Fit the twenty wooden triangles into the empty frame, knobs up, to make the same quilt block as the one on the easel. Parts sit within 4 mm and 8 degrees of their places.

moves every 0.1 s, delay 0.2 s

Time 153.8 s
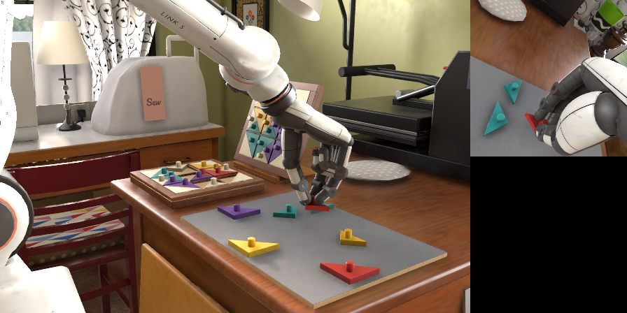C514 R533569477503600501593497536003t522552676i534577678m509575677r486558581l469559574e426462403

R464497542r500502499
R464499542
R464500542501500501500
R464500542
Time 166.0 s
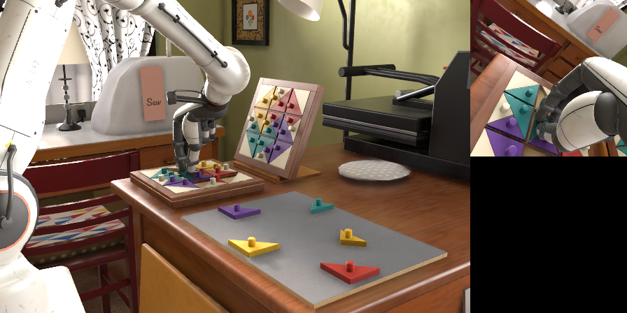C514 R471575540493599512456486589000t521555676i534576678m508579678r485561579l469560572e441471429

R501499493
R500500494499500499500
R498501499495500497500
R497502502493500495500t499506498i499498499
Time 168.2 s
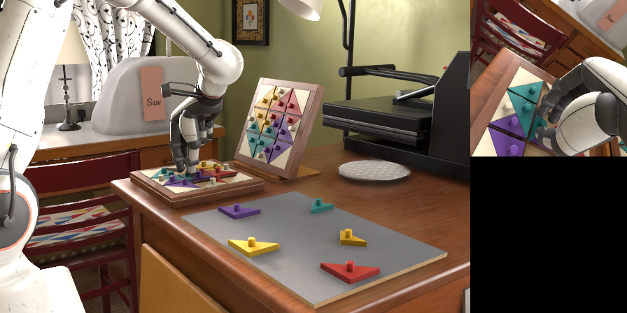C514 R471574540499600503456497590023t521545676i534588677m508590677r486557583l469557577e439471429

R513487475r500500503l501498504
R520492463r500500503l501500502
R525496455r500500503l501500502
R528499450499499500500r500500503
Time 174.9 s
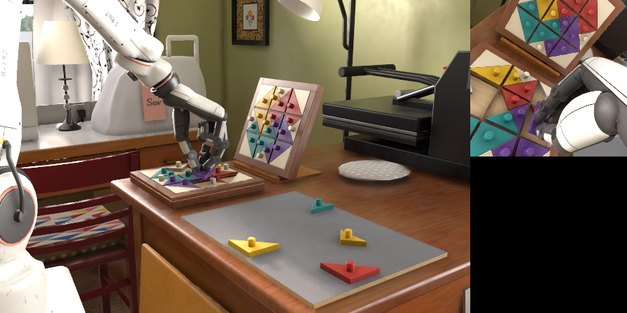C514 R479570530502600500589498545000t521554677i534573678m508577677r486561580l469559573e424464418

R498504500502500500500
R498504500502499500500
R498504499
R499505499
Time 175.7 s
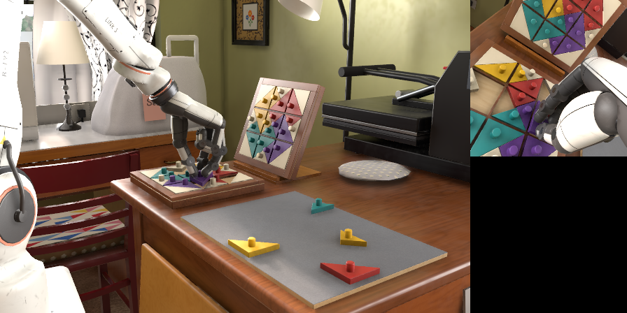C514 R477574530502600503589497546000t521554677i534573678m508577677r486561580l469559573e424465419

R503500500504500501500
R502501498504500502500
R500501497t500510497
R500499495
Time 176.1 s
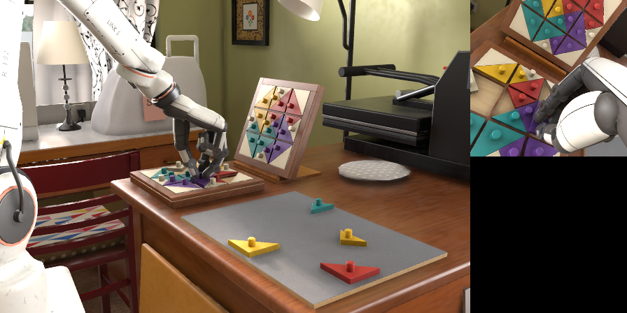C514 R478575531500600507589497546000t521554677i534573678m508577677r486561580l469559573e424464418

R501499494
R501501496498500499500
R499502499496500498500
R498503501495500498500
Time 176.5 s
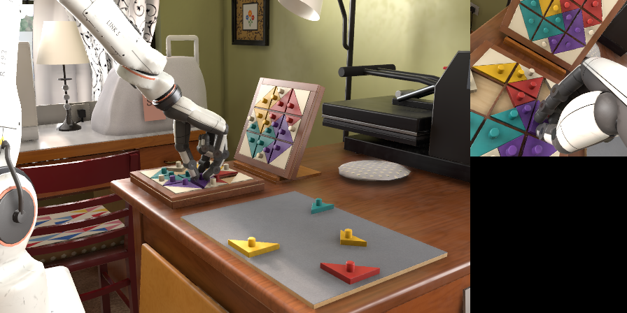C514 R479575529499600508589497546000t521554676i534573678m508577678r486561580l469559573e424464417

R499503502496500498500
hold
hold
R500500499500500500500t500508497i499496499m500497499
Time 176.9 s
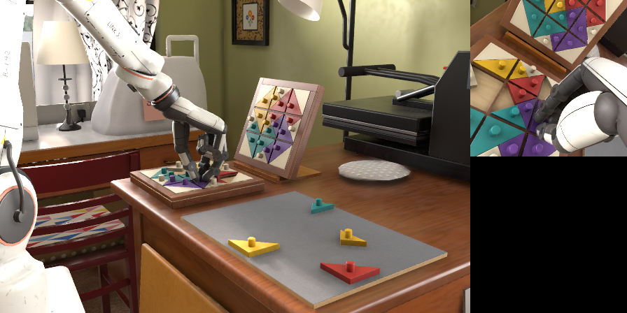C514 R478577530502600502589497546000t520554676i534573678m508578678r486561580l469559573e425465420

Rt500503499i500498500m500499500
R500499500t500499500i500501500m500501500
Rt500499500i500502500
R500498499t500498500i500503500m500502500
R500496499t500498500i500503500m500503500
R500491499t500496500i500506500m500505500r500500501l500500501
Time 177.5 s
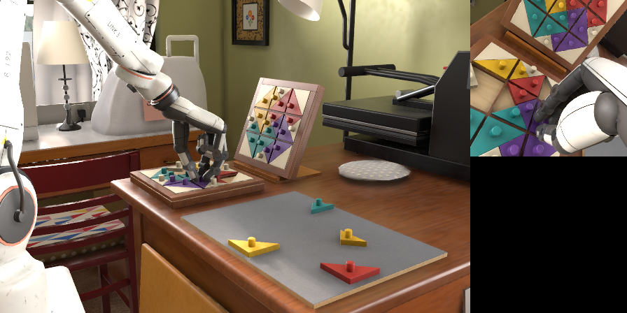C514 R478577530502600501589498546003t520552677i534574678m508579678r486561580l469559573e425465421

R500485499t501491500i500516501m500510500r500498506l501498505
R503481496t501491500i500515500m500510500r500498505l500498504
R507482491i500509499r500498509l501496505
R517486480500499500500m501502500l501497505
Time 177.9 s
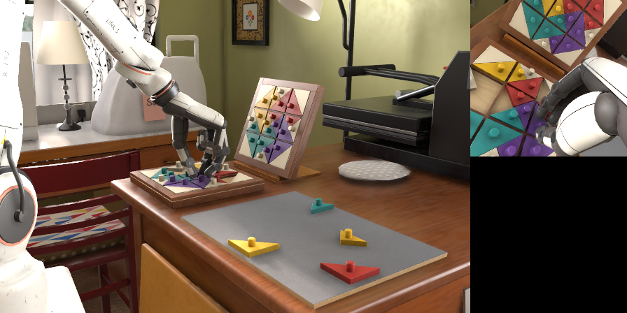C514 R478572530502600502589497546021t521545677i534587679m508587678r486559584l469558576e424464418

R527491469499498500500r500499507
R536495461500497500500r500500503l501500503
R541498455500497500500r500500502
R542499453500497500500l501501502
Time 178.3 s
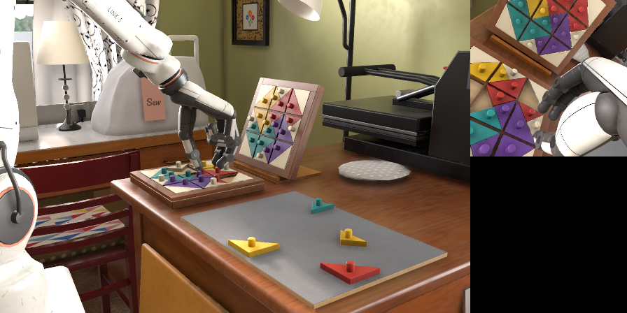C514 R487567520502600501588498548029t521541676i534592677m509591678r486557592l470554582e423462409

R541499454500498500500l500501502
R542499454500498499500
R543500453499497499500
R542499453499497499500
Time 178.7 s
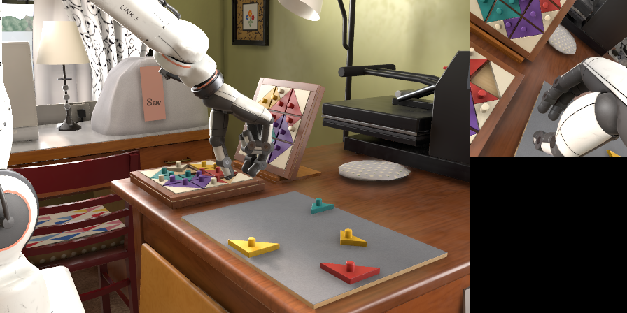C514 R506567500501600502586498552029t521541677i534592677m509591678r486558593l470555584e422462401

R542499454500498499500
R542501453500498499500
R542504454499497500500
R541506455499497499500
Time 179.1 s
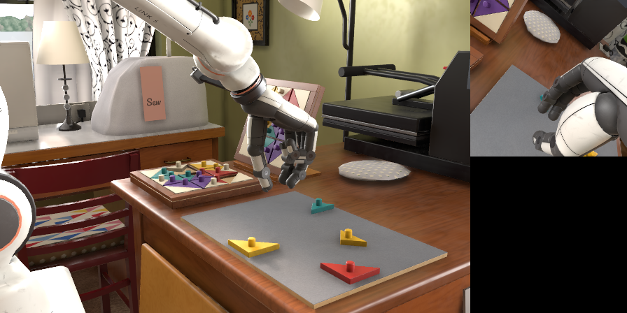C514 R525567480502600502583497555029t521541677i534592677m509591678r486558593l470555584e423462400

R540508456499497499500
R533509463499498499500
R525509472499498499500
R514507484
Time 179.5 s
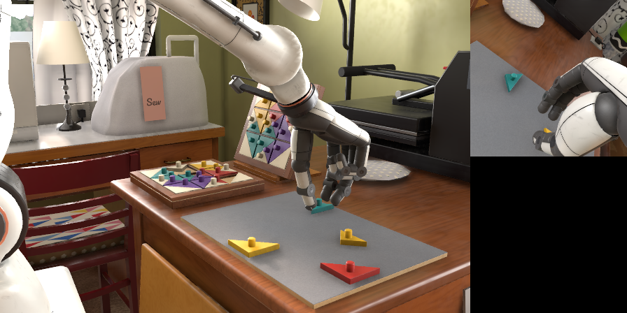C514 R543570461501600502581498559029t521541677i534592677m509591678r486558593l470555585e432463401

R506505492
hold
hold
R499499500
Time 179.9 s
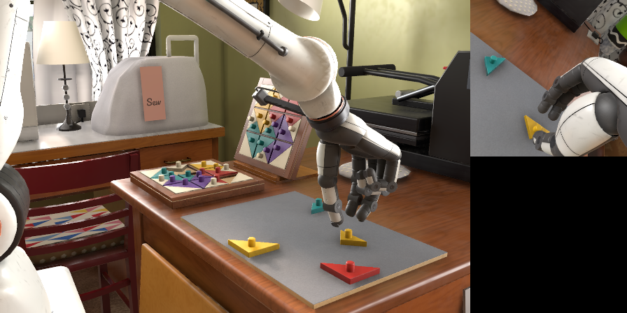C514 R548573455502600501580498560029t521541677i534592677m509591678r486558593l470555585e435463402

hold
R500500499t500503500i500499500m500498500
R499504499t500505500i500497500m500495500
R499509498
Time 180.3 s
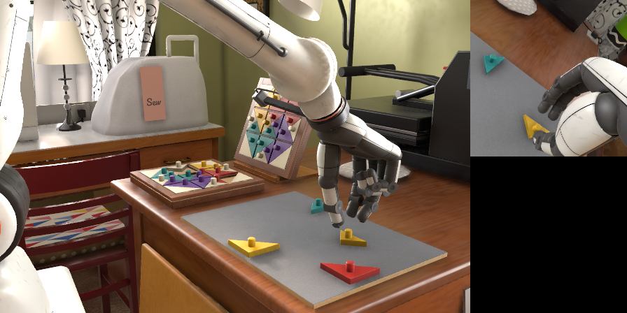C514 R548573455502600501580498560028t521542677i534592677m509591678r486558593l470555585e435463402

R500512498t500504500i500497500m500495500
R500512498t500504500i500497500m500495500
R499510499t500504500i500497500m500495500
R499506500t500504500i500497500m500495500
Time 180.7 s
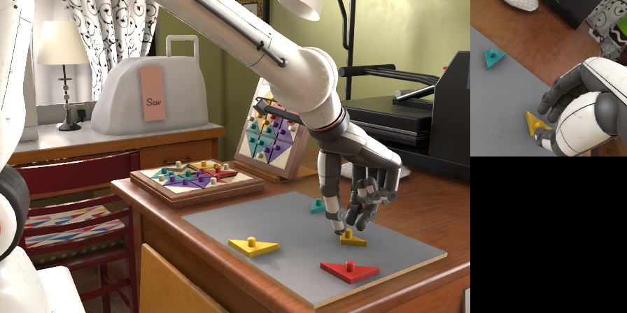C514 R549578454502600501580498560017t522548677i534588677m509584678r486558593l470555585e437464402

R499503500t500504500i500497500m500495500
Rt500504500i500497500m500495500
Rt500504500i499496500m500495500
Rt500499500m500501500
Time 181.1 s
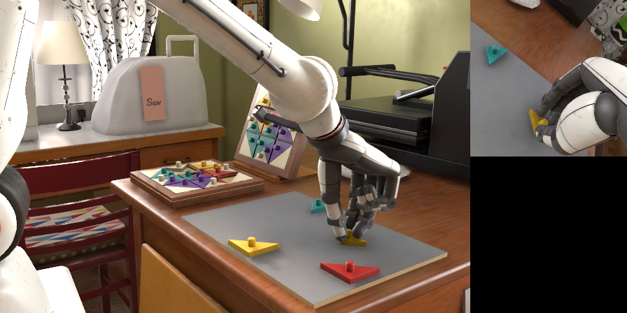C514 R549580454502600501580498560007t522552677i534584678m509578678r486558593l470555585e438464403

Ri500496501
Ri500496501
Ri500495500
Rt500502500i500499500m500499500
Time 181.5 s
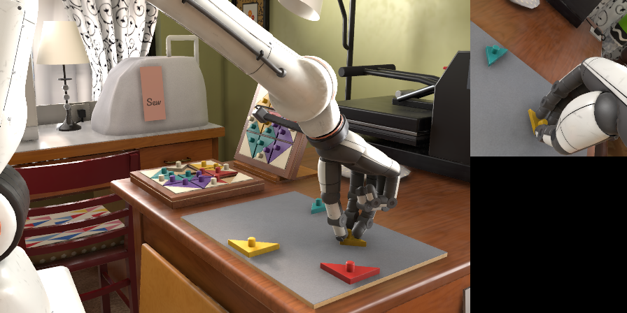C514 R549579454502600501580497560007t522551677i534579679m509579678r486558593l470555584e438464403

Rt500506498i500498498m499498499r500500499l501500499
Rt500510497i499496498m499496498r500500496l501501496
Rt501510497i499495498m500496498
Rr500500496l501501496
Rr500500496l501501497
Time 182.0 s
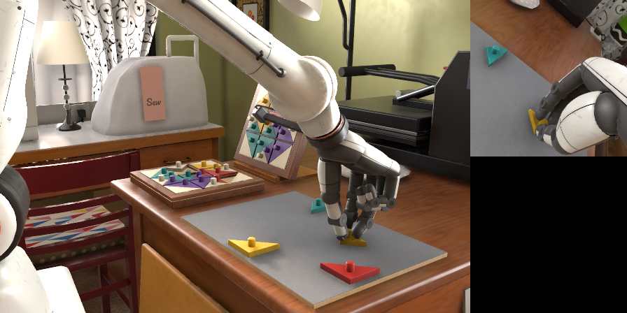C514 R548580454502600501580497560003t521554676i534577678m508577677r486558591l470556582e438464402

Rr500500496l501501497
Rr500501496l500501497
R500499500r500501496l500500497
R500492500r499501496l500501497
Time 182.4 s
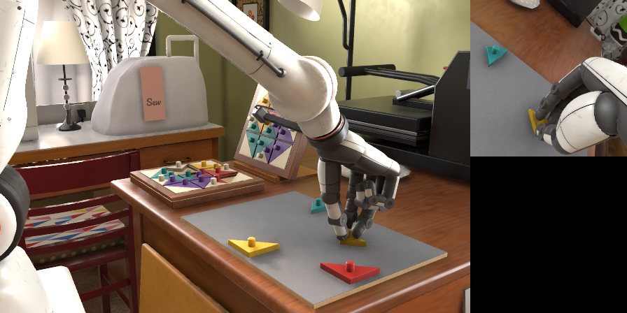C514 R548580454502600501580497560002t521554676i534577678m509577677r486558586l470557577e438464402

R499484500t501507498i499496499r499501496l500501497
R496477502500498500500t501505498i499497499m500498499
R493476507500496500500r500502498l500501499
R485479518500491500500
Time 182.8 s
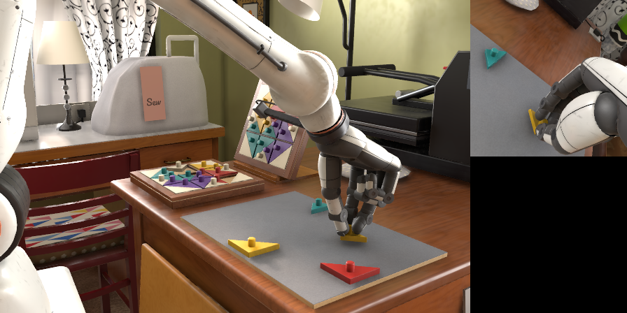C514 R548575454502600501580498560002t522554676i534577678m509577677r486559581l469559573e435463402

R476483529501486501500t500506499
R468488537501482501500
R464493542500480500500t501508498i499496499m499497499
R462497545500478500500
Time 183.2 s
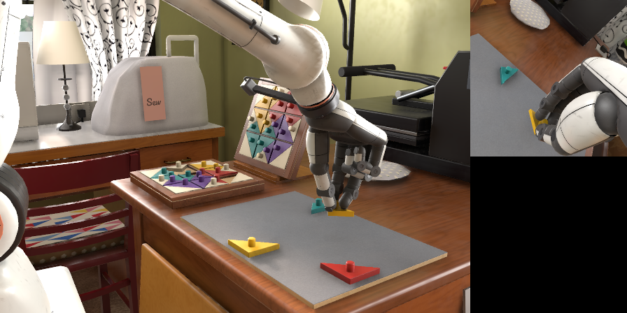C514 R540567464502600502569497572002t522554676i534577678m509577677r486560580l469559573e431462401

R462499546501478501500t501508497i499495498
R463500544501478502500t501509498i499494498m500496499
R462500545501478502500l500500499
R462499545502478501500
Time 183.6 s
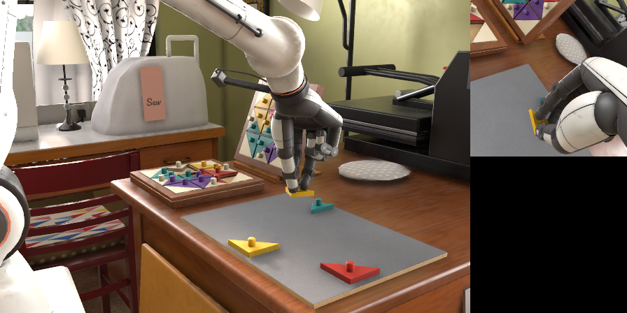C514 R524566484502600501543498590002t522554676i534577678m508577677r486560580l469559573e431463404

R462500545502478501500
R462500545501478501500
R462500545501478501500
R462499545502478502500
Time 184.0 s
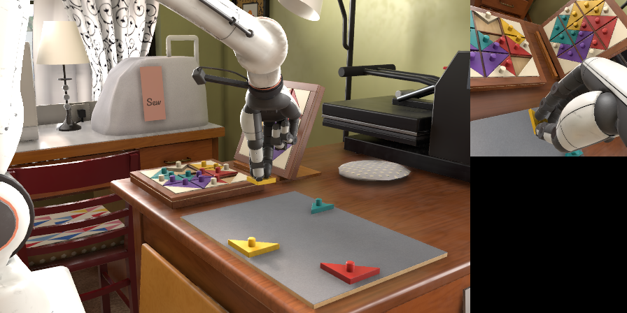C514 R508566503501600501511499599001t522555677i534577678m509576677r486561580l468559572e434464410

R463500545502479502500
R463501545501479501500
R463502544501478501500
R463503544501478501500
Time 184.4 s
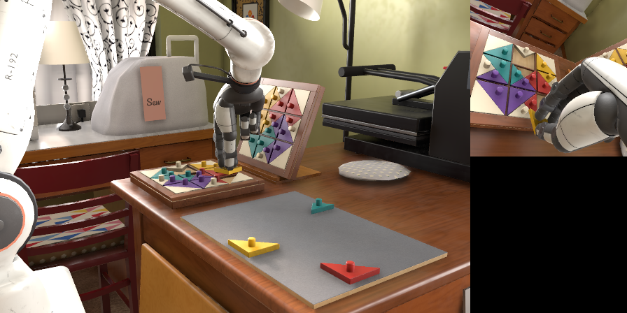C514 R491566524500600501478499598001t522555677i534577678m509576677r486561580l468559572e439468421

R465505542501480501500
R471506535502484501500
R477506527502487501500
R486504515501492501500
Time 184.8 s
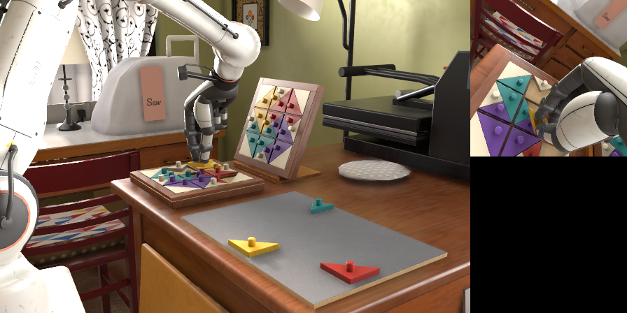C514 R476568542500600501449499586001t522555677i534577678m509576677r486561580l468559572e443474435

R493502507501496501500
R498500502
hold
hold
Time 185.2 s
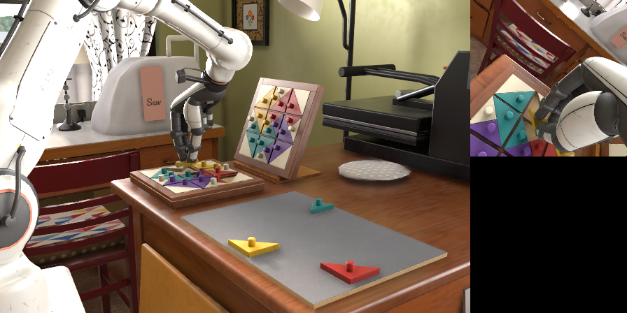C514 R471569549499600501440498580001t522555677i534577678m509576677r486561580l468559572e444477439

hold
hold
R500501498
R501503498
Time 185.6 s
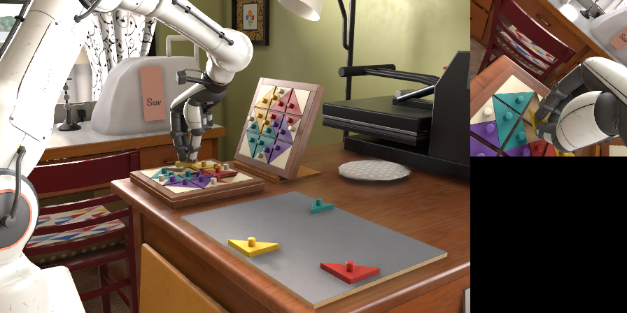C514 R471570549498600502440498580001t522555677i534577678m509576677r486561580l468559572e444477439

R502504497
R502504497
R501504497
R501504498501499500500
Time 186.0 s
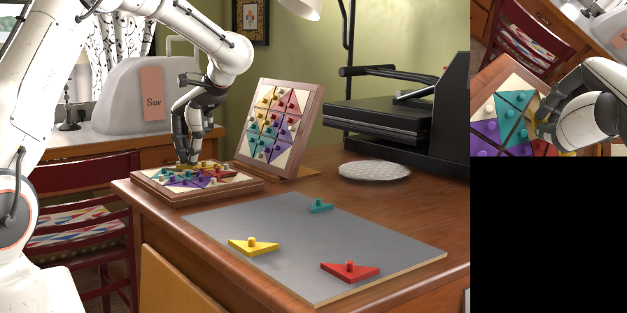C514 R471572548498600502440498580001t522555677i534577678m509576677r486561580l468559572e445477439

R501504498
R500505498
R500505498
R501503497
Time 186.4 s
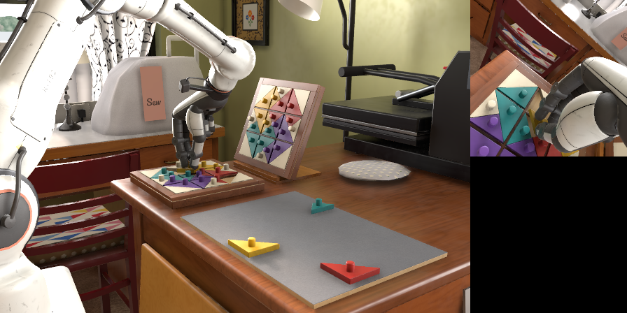C514 R472574548498600502439497579001t522555677i534577678m509576677r486561580l468559572e445478440

R502500495
R502500495
R501501497
R499502499
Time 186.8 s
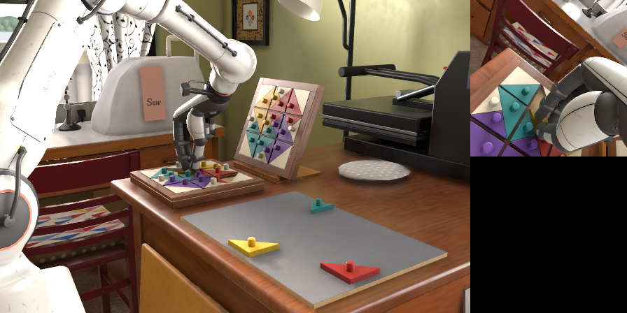C514 R473575547498600502439497579001t522555677i534577678m509576677r486561580l468559572e445478439

R498503501
R498503502
hold
hold
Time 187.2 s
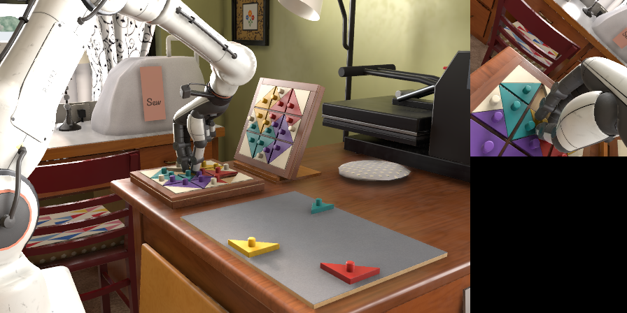C514 R472576547499600502439497579001t522555677i534577678m509576677r486561580l468559572e446478440

hold
Rt500506498i498495499m500498499
R499501499t500502499i499498499m500499499
Rt500499500i500501500m500501500
R499500499t500499500
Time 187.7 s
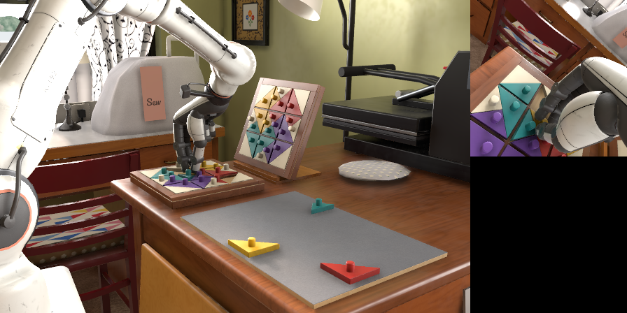C514 R472576547499600502439497579001t521554677i534577678m509576677r486561580l468559572e446478440

R499499498t500498500i500502500m500502500
R499497498t500497500i500503500m500503500
R500491499t500494500i500507500m500507500r500499502l500499502
R500484499t500490500i500512499m500513500r500496505
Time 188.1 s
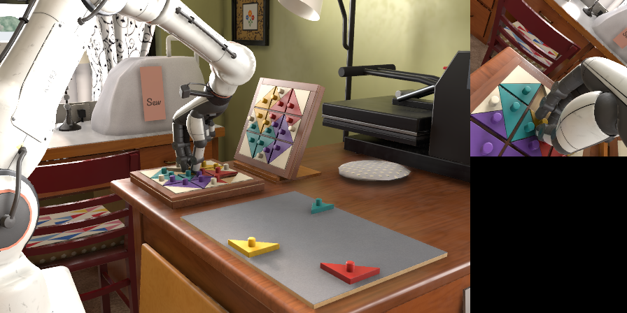C514 R472576547498600502439497579006t521552677i534580678m509579677r486561580l468559572e445478440

R502481495500501500500t500491500i500510500r500498508l501497507
R505482489r500499506l501499504
R512486477500502501500i500501500r500500503l501498507
R519490464500504501500r500500503l501499506
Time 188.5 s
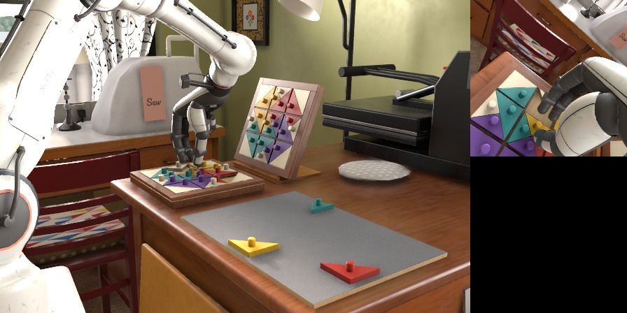C514 R473569545498600502440497580028t521542676i534592678m509591677r486558587l469557578e444476437

R526494453500505500500r500500503l501499505
R529497447499505500500r500500503
R530499445499505500500r500500503
R530500445499505500500r500500503
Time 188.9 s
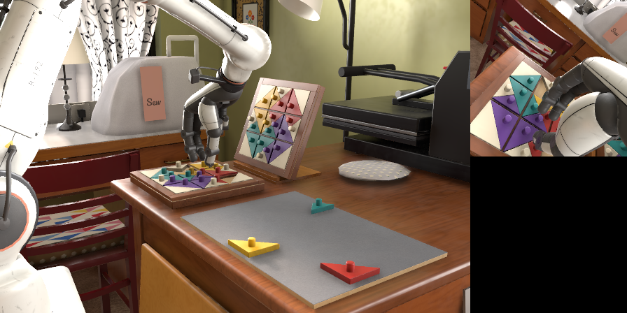C514 R484567527498600503446496584029t521541676i534591678m509592677r486557591l470555584e443470426

R530500445498505500500
R530500444498505500500
R531500444499505500500
R531499444499505500500
